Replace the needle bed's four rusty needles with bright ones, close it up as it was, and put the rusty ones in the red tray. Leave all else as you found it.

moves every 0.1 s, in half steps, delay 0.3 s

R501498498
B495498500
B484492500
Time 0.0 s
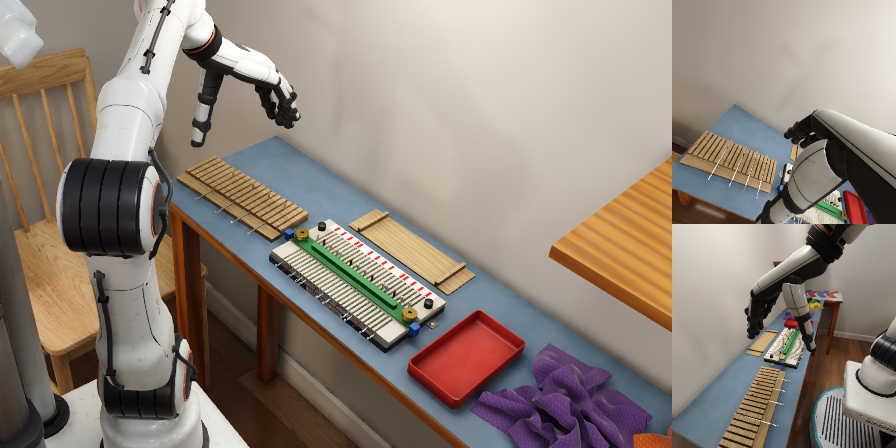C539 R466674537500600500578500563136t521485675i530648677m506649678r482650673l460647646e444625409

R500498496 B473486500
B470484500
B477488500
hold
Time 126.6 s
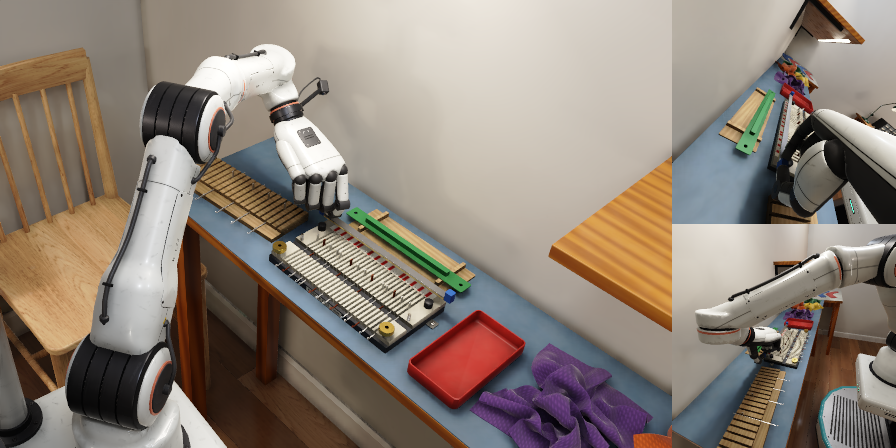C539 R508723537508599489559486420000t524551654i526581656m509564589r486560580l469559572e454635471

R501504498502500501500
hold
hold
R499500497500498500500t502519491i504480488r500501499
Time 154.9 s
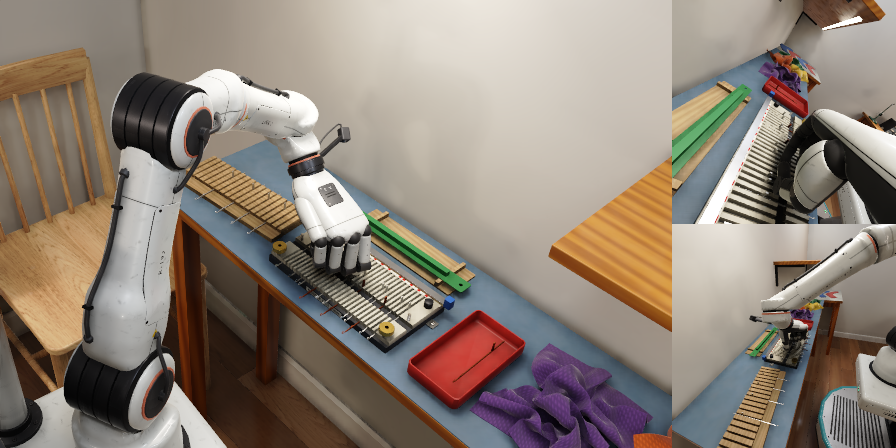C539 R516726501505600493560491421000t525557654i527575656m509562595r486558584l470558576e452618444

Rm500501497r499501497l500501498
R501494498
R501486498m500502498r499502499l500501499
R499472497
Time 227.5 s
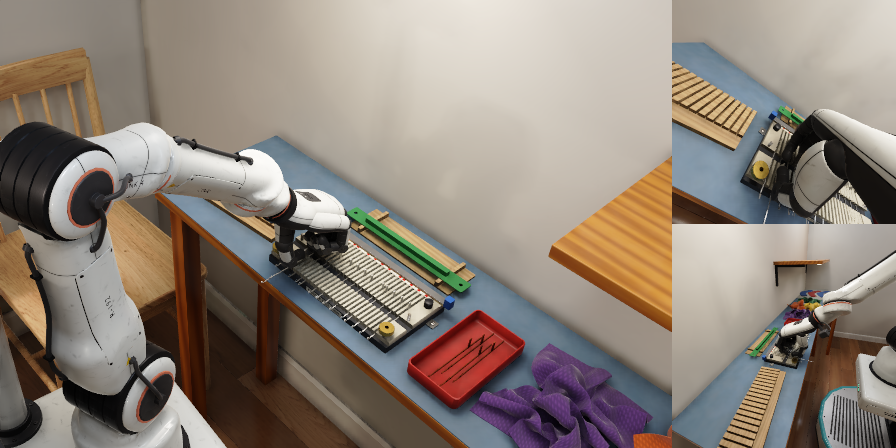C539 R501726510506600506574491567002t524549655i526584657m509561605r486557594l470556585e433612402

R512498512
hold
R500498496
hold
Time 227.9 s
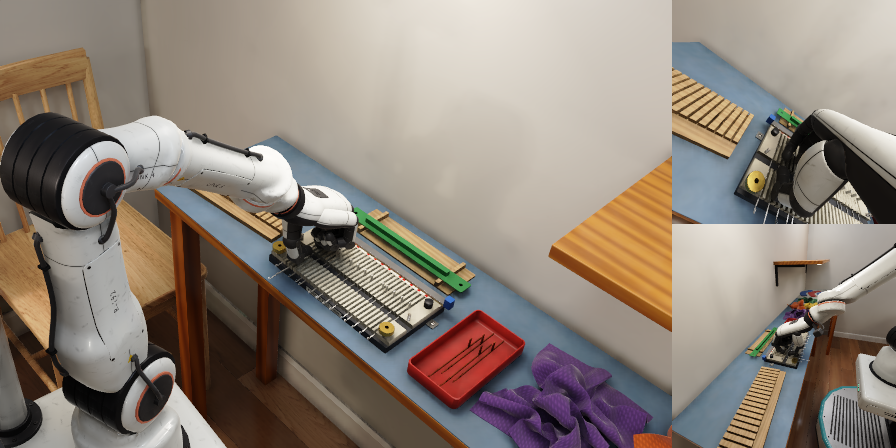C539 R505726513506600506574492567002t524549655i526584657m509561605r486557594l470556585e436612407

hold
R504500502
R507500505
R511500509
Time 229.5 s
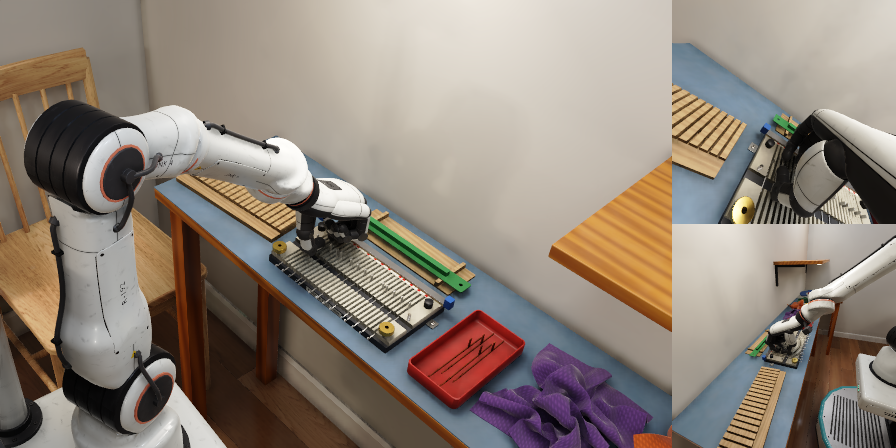C539 R510724518507600506574491567002t525549655i526584657m509561605r486557594l470556585e438611411

hold
Rt499500500
R501498498
hold
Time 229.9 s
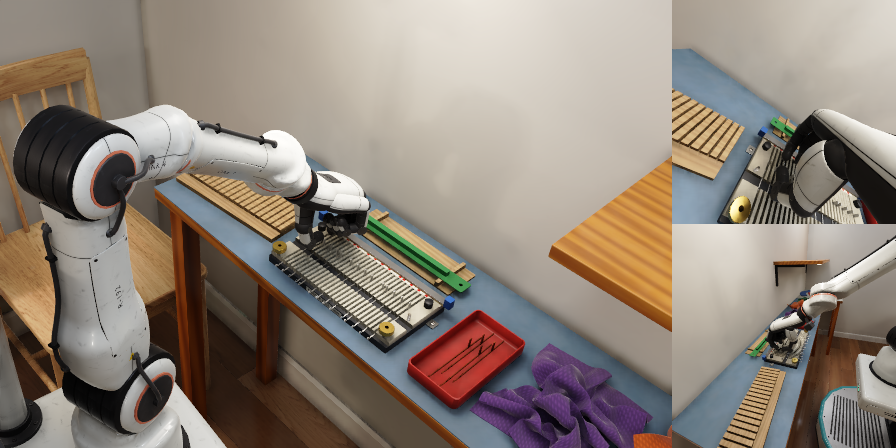C539 R509721518507600506574491567002t525549655i526584657m509561605r486557594l470556585e437611410

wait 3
R500492500t500495500i499505500
R500484500500502500500
R498486506500516500500
R497494512500530500500
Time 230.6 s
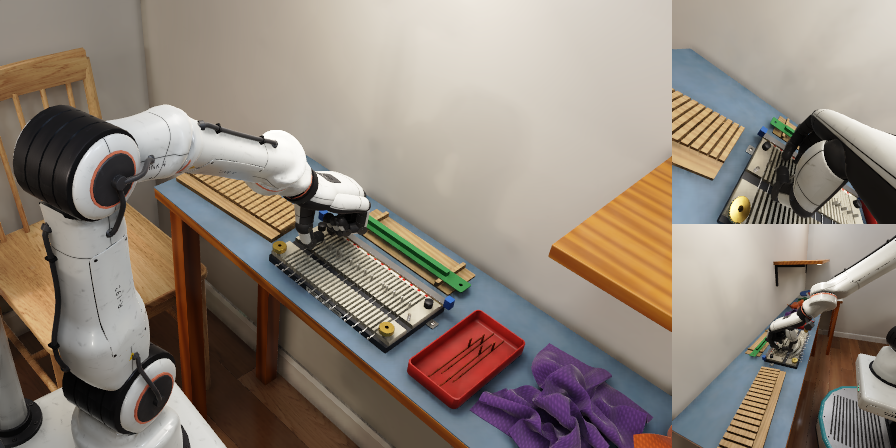C539 R509721518507600506574491567003t524549655i526585657m509561605r486557594l470556585e437611409

R498498519498544499500
R497498523499554497500
R495498526500558496500
R497498527499560497500
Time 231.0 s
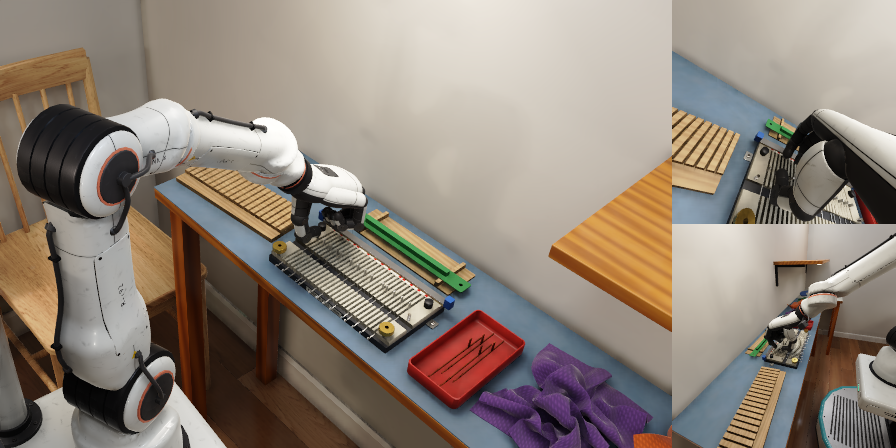C539 R509719520507600504586492550009t524545655i525589657m509562605r486557594l470556585e439611413

R497500527498560499500
R497500527498560499500
R495500526498560499500
R496500524498558499500
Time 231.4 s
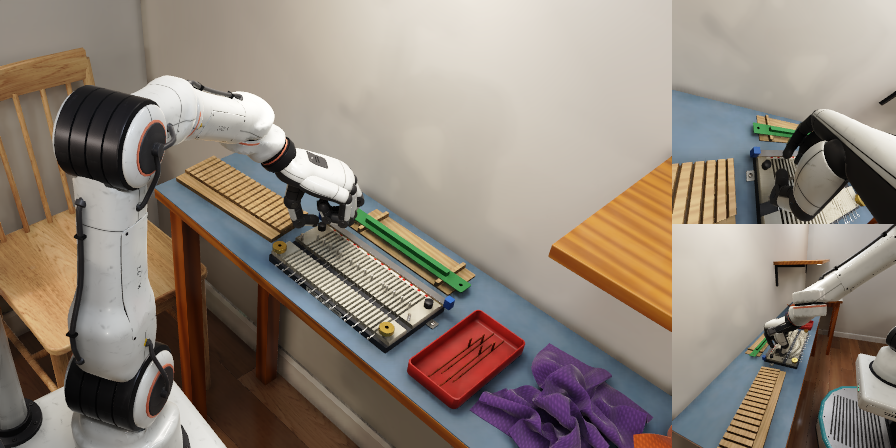C539 R509718525510600501599490513009t524545655i525589657m509562605r486557594l470556585e442612424

R496502524498560499500
R497502527498560499500
R498502525498558499500
R498500525498560499500
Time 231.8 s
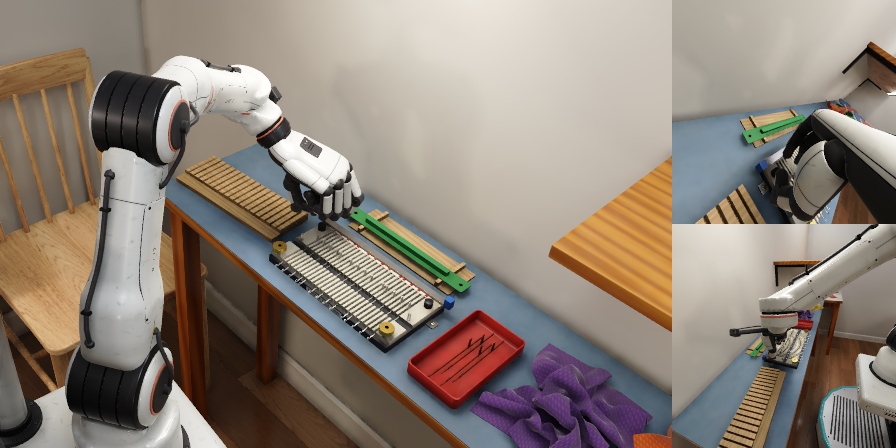C539 R508718531510599496592489462009t524545655i525589657m509562605r486557594l470556585e447619448

R499500522498552499500
R499502517499540502500
R499502508499524502500
hold
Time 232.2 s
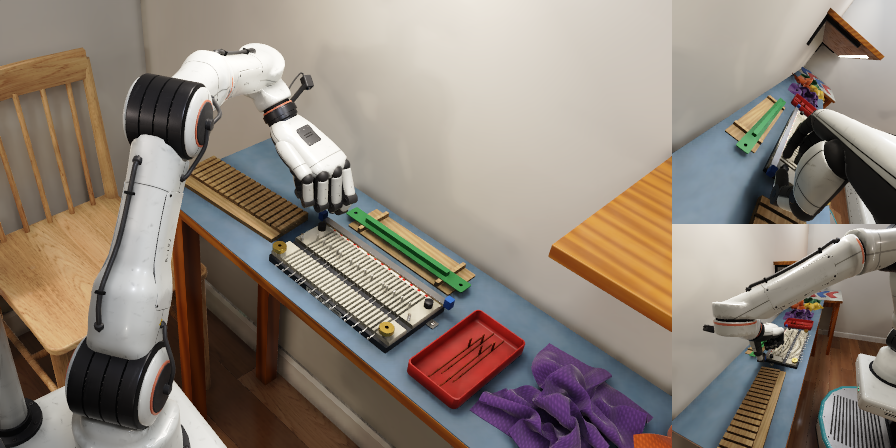C539 R507718536509599492570488430009t524545655i525589657m509562605r486557594l470556585e450628462

hold
hold
hold
hold
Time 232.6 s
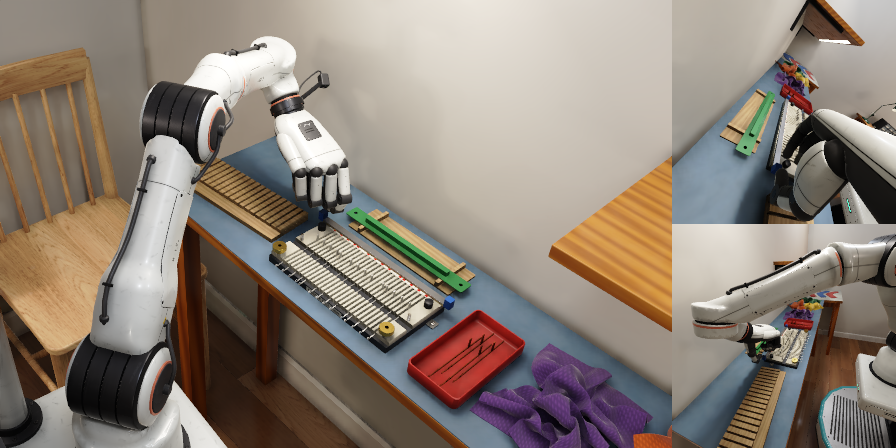C539 R507719538507599490559487421009t524545655i525589657m509562605r486557594l470556585e453635471

R502496496
hold
hold
R499498497
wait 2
R499510497
R500528496
R500534496
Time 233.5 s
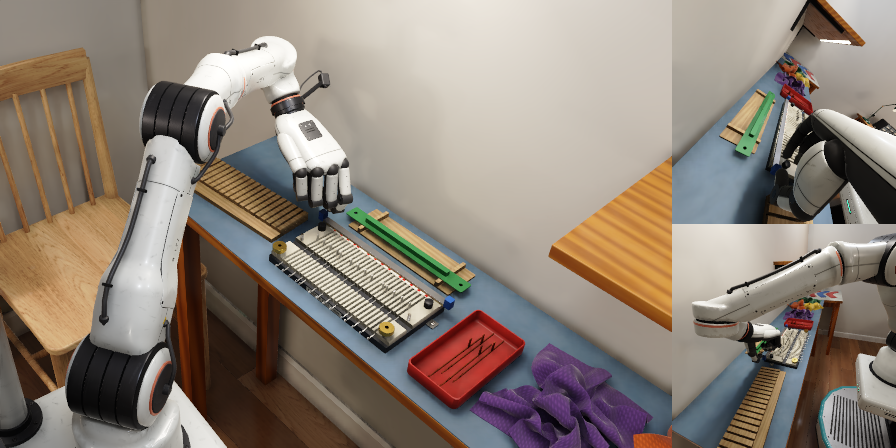C539 R507719538507599490560488421009t524545655i525589657m509562605r486557594l470556585e453634470

R500528496
R499516497
hold
R499502497
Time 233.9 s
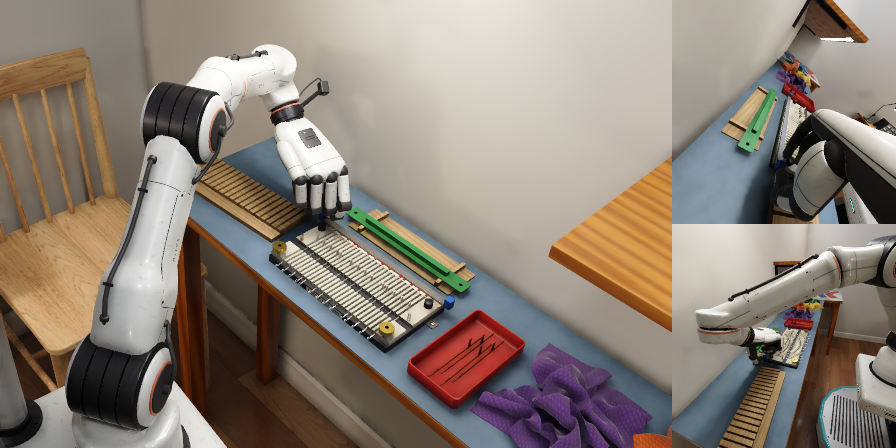C539 R507724538507599490560487421009t524545655i525589657m509562605r486557594l470556585e454635471

hold
Rt501504500i500499500
Rt500508500i500495501
Rt500507500
hold
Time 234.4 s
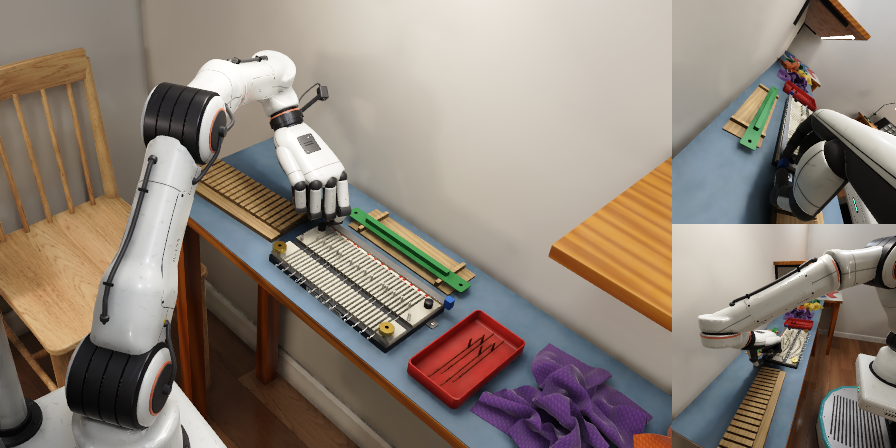C539 R507725538508599490559487421008t524545655i525589656m509562605r486557594l470556585e454636472

Rt500497499i500495500
Ri500495500
Ri500498500
Rt501507497i501495497m500500499r500500498l500500499
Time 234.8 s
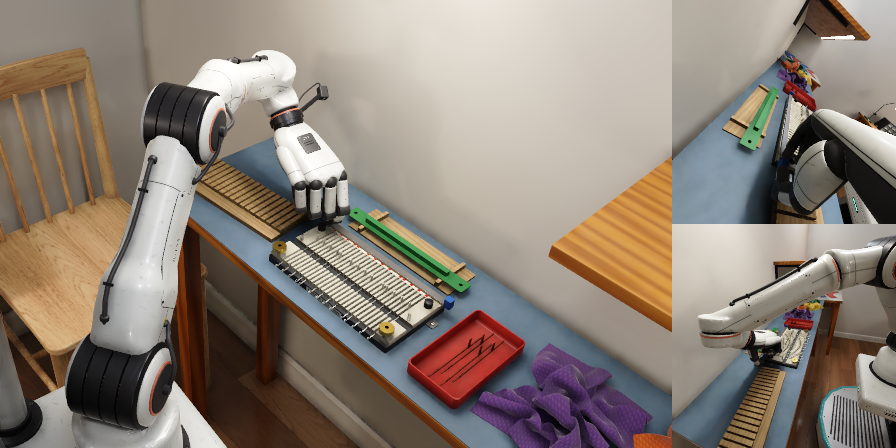C539 R507725538508599490559487421001t524550655i525585657m509561605r486557594l470556585e454636472

Rt503518492i503487492m500500496r500500496l500500496
Rt504527487i505478487m500500495r500500496l501500496
Ri504478487m500500495r500500496l501501496
Rt504526487i505477487m500500495r500500496l501501496
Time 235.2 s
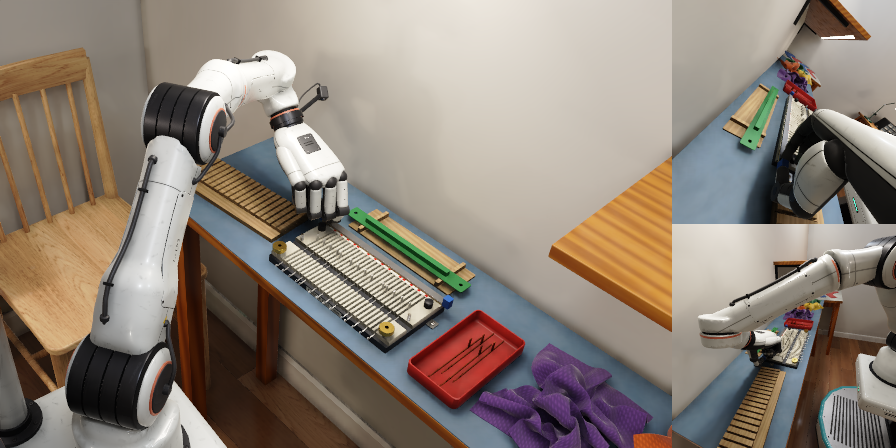C539 R507726538507599490560488421000t525550653i526581655m509561603r486557592l470556583e454636472

Rt504526486i505477486m500500496r500500496
Rm500500496r500501496l500501497
R500500496500500500500m500500496r500501496l500501497
hold
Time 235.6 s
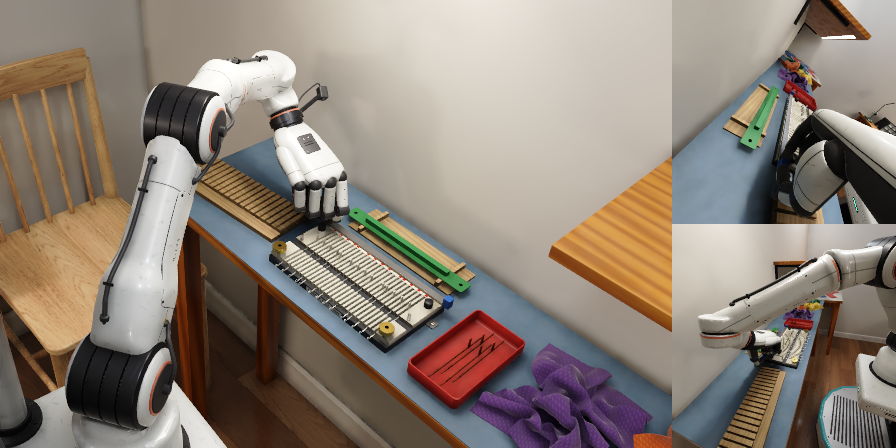C539 R507726538507599490560488421000t524551654i526581655m509561597r486557587l470557578e454636472

Rm500500496r500501496l500501497
hold
R499498497m500501497r499501497l500501498
R501494498498500499500
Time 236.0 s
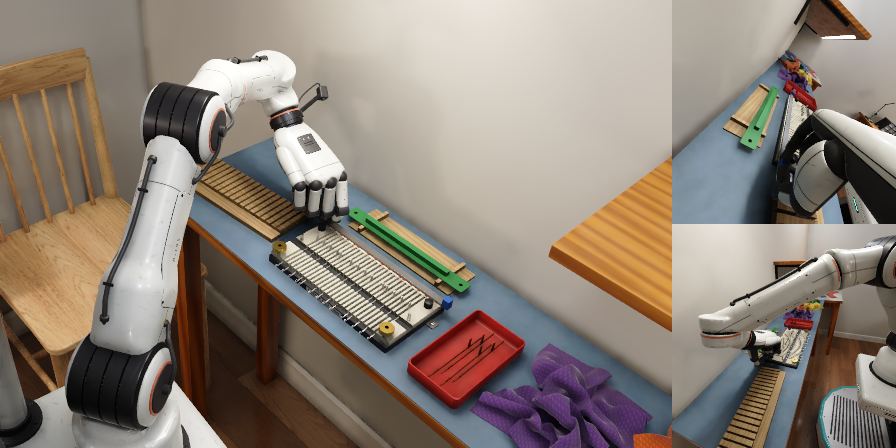C539 R507726538507599490560488421000t524551654i526581655m509562593r486558583l469558575e454635471

R501488498m500502499r499502498l500501499
R501484498499500497500
R501480498
R499480497
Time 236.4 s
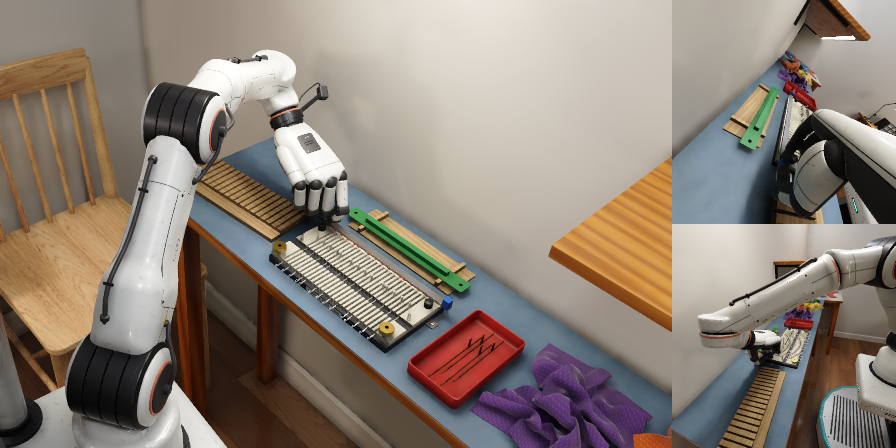C539 R507725538507599490560487421000t524552654i526582656m509563590r486559580l469559573e454636472

R499480497
R499482497
R498486495
R497494492
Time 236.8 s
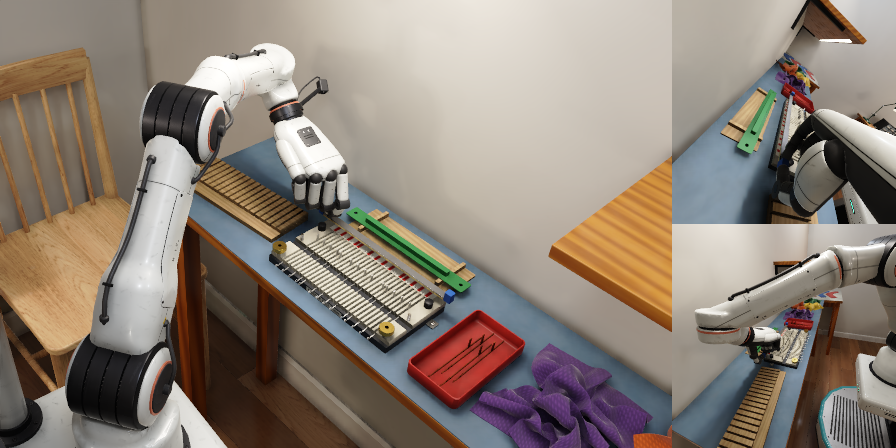C539 R507721538508599490560487421000t524552654i526582656m509564589r485560579l469560572e453635471

R493498491
R491498490
R489496486
R486498483
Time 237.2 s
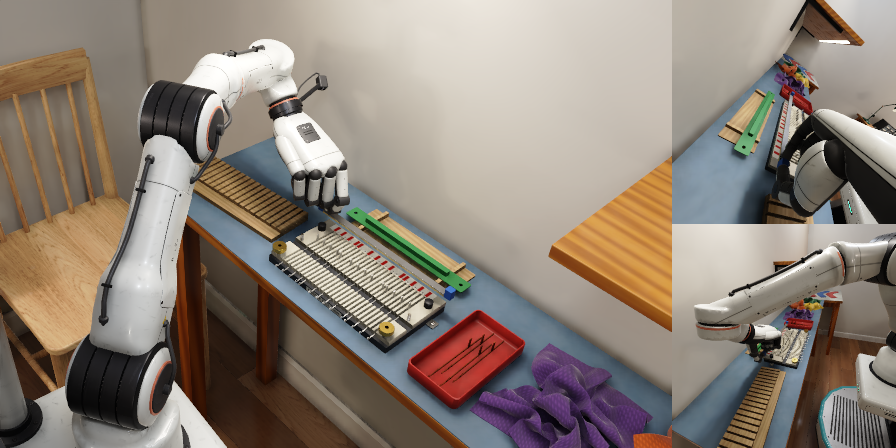C539 R506720537508599490560487421000t524552654i526582656m509564589r485560579l469560572e453634470

R481498479
R480496476498502499500
R476496474
R475496472
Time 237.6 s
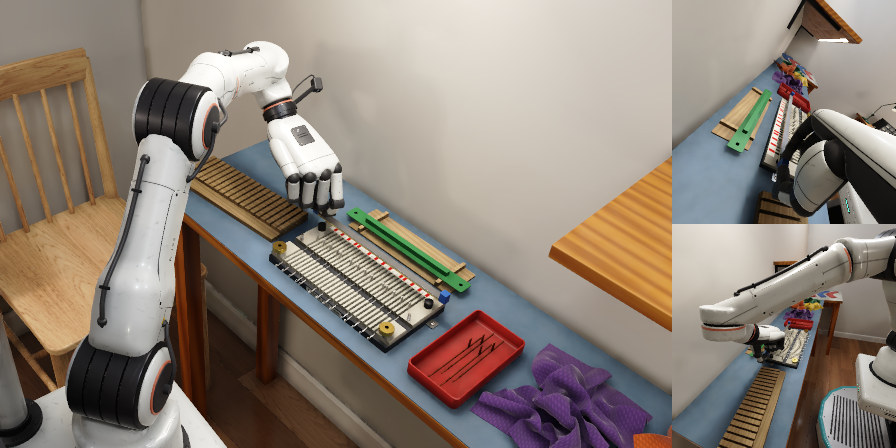C539 R503719534508599490560487421000t524552654i526582656m509564589r485560579l469560572e451631467

R474498469
R475496472
R476498474
R479498478
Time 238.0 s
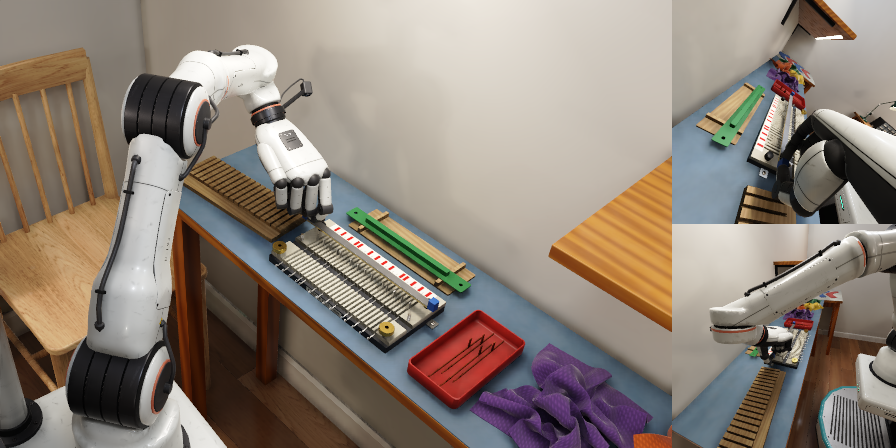C539 R498719528509599489559486420000t524552654i526582656m509564589r485560579l469560572e449627462

R483498479
R486496483
R489496486
R491498490
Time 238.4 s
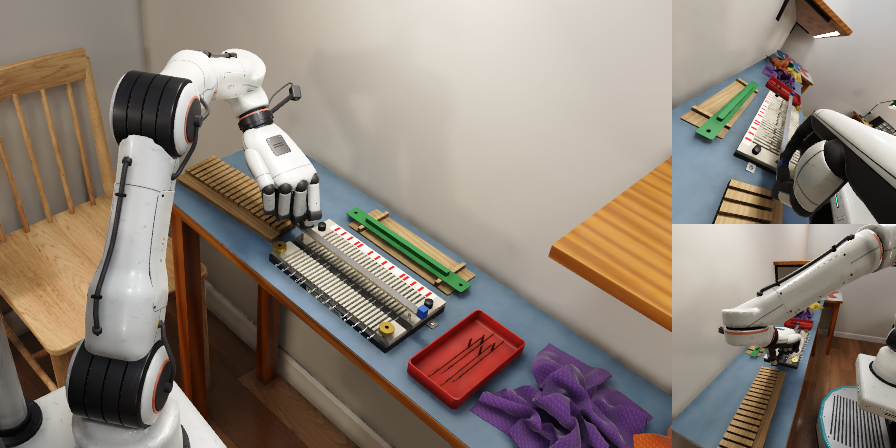C539 R494719524509599489559486420000t524552654i526582656m509564589r485560579l469560572e447625459

R495504491
R498512495496500498500
R499514497
R498514499497498497500
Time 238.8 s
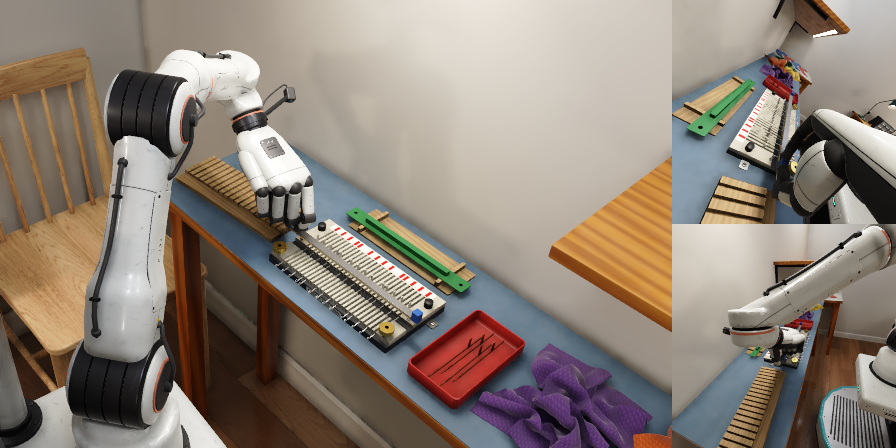C539 R491719522508599489559486420000t524552654i526582656m509564589r485560579l469560572e446624457

R499508497
hold
hold
R501504498
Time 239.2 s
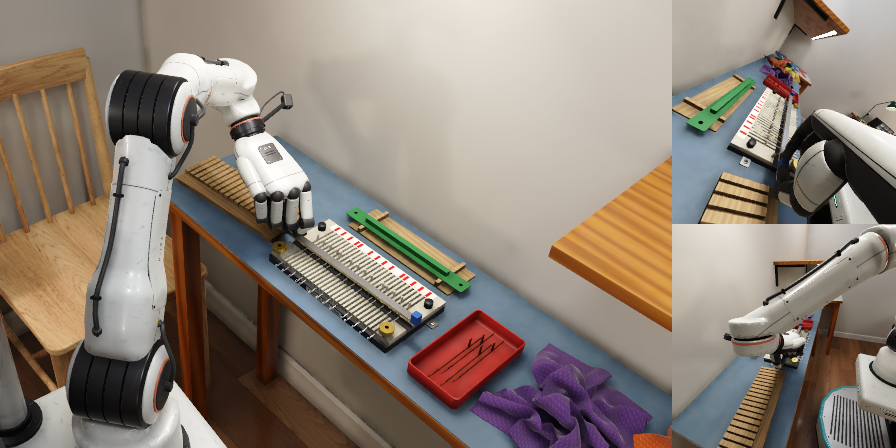C539 R491723522510599487559483421000t524552654i526582656m509564589r485560579l469560572e446625459

R503512497502500501500
R502514496500498500500
R501510498499498497500
R500506500499500497500
R502502501498502499500
